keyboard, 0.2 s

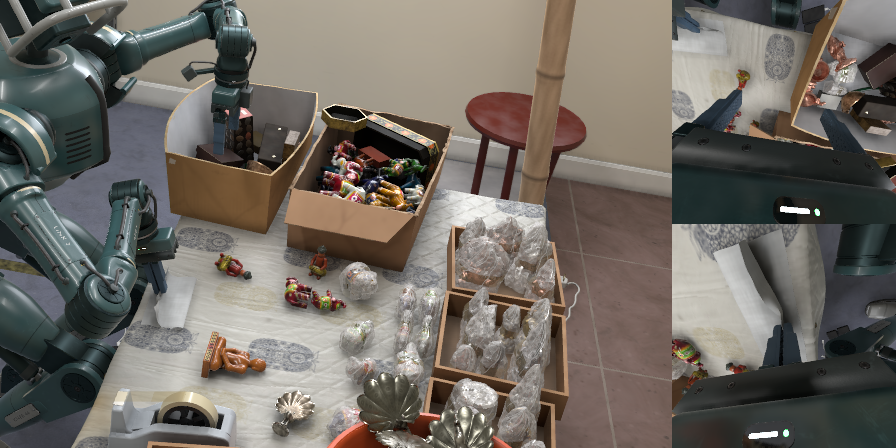R -201 1144 1541, 30 95 0, -95 30 5, 2. L -108 916 1775, 0 100 0, 16 0 99, 110. Camera 1717, 7 53 85, 99 -13 0

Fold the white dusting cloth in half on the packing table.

R> z24
